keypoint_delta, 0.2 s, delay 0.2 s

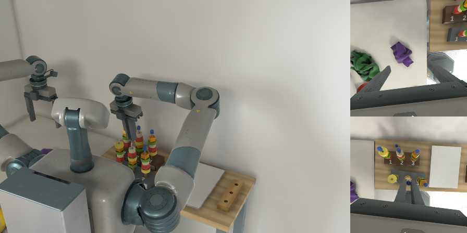R -175 881 1405, 10 98 15, 83 0 -55, 15. L -557 860 1491, 0 100 0, 92 0 -40, 128. Base. Camera 1090, 0 49 87, 100 -1 0

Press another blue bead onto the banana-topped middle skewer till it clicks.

R499501498511501492486501508 L500500500500500500500500500 B500500500
